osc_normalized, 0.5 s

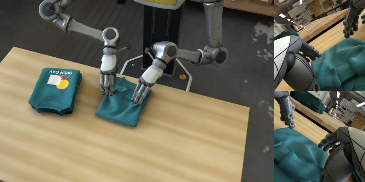R 585 -64 854, 36 16 -92, 92 12 38, 99, tips 9 -9 133, 25 106 136, 7 107 135, -12 107 132. L 588 71 855, 36 -18 -91, -91 16 -39, 98, tips 9 8 133, 25 -106 137, 6 -106 135, -12 -107 131. Base. Camera 1320 298 1908, -57 -19 -80, -31 95 0

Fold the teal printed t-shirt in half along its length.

[0.008, 0.006, 0.041, -0.038, 0.268, 0.049, -0.84, 0.001, 0.008, 0.004, 0.000, 0.000, 0.000, 0.000, 0.000, 0.000, 0.000, 0.000, 0.000, 0.006, -0.004, 0.042, 0.055, 0.258, -0.028, -0.82, 0.001, -0.007, -0.004, 0.000, 0.000, 0.000, 0.000, 0.000, 0.000, 0.000, 0.000, 0.000, 0.000, 0.000, 0.000]
